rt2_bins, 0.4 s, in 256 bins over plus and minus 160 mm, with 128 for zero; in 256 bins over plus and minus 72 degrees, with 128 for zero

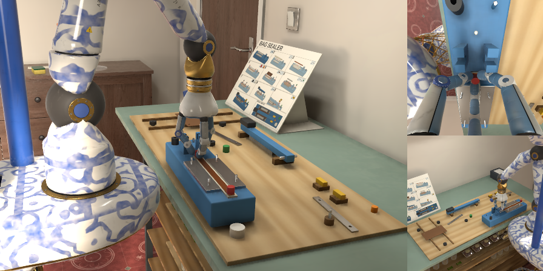R 340 76 91, 0 0 -100, 86 -50 0, 13, tips 0 -13 146, 13 6 146, -15 7 147. Base. Camera 13 -872 470, 32 89 -32, 94 -33 2

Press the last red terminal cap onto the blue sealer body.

0 128 128 128 128 128 128 220 128 126 128 131 130 128 126 129 127 128 128 128
